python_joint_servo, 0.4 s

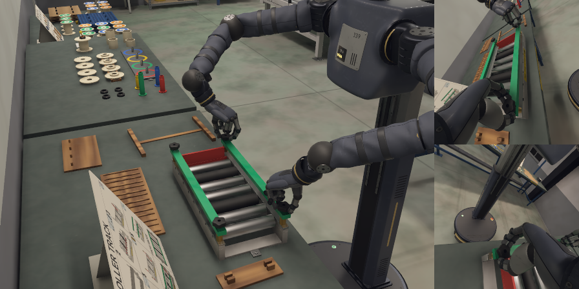R joints 77 38 -100 82 119 -80 -107, 460 -163 118, 0 0 -100, -81 59 0, 27, tips 14 25 124, 24 67 125, 6 67 125, -10 40 58, -21 40 53. L joints 80 69 -109 107 100 -31 -35, 461 261 115, 0 0 -100, -49 87 1, 27, tips 15 -26 124, 24 -69 125, 6 -67 125, -9 -40 58, -21 -40 53. Torso joints 827. Base. Camera 942 1092 830, -29 -82 -49, -94 35 -2
right.servo_j([1.352, 0.655, -1.743, 1.426, 2.085, -1.391, -1.869])
right.gripper.move(0.027)
right.move_thumb(0.014, 0.025, 0.124)
right.move_index(0.024, 0.067, 0.125)
right.move_middle(0.006, 0.067, 0.125)
right.move_ring(-0.010, 0.040, 0.058)
right.move_little(-0.021, 0.040, 0.053)
left.servo_j([1.403, 1.210, -1.904, 1.870, 1.746, -0.546, -0.616])
left.gripper.move(0.027)
left.move_thumb(0.015, -0.026, 0.124)
left.move_index(0.024, -0.069, 0.125)
left.move_middle(0.006, -0.067, 0.125)
left.move_ring(-0.009, -0.040, 0.058)
left.move_little(-0.021, -0.040, 0.053)
torso.move(0.827)
base.move(0.000, 0.000, 0.000)

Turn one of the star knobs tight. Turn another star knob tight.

right.servo_j([1.344, 0.850, -1.757, 1.637, 2.063, -0.995, -1.378])
right.gripper.move(0.012)
right.move_thumb(0.017, 0.038, 0.121)
right.move_index(0.023, 0.061, 0.124)
right.move_middle(0.006, 0.061, 0.123)
right.move_ring(-0.011, 0.041, 0.057)
right.move_little(-0.021, 0.041, 0.052)
left.servo_j([1.334, 1.066, -1.760, 1.623, 2.120, -0.991, -1.450])
left.gripper.move(0.013)
left.move_thumb(0.015, -0.039, 0.121)
left.move_index(0.023, -0.061, 0.123)
left.move_middle(0.006, -0.062, 0.124)
left.move_ring(-0.010, -0.042, 0.057)
left.move_little(-0.021, -0.040, 0.052)
torso.move(0.826)
